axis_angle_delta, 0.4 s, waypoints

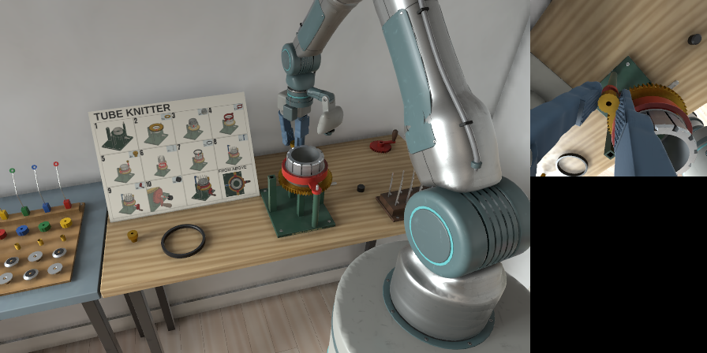R 540 214 153, 0 0 -100, -69 -72 0, 23. Base. Camera -371 258 727, 80 4 -60, 4 -100 -3

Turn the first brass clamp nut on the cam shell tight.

position: -0.4 1.1 0.2; rotation: 0.00 0.00 -1.00 55.3; gripper: 0.0
base: 0.0 0.1 0.0
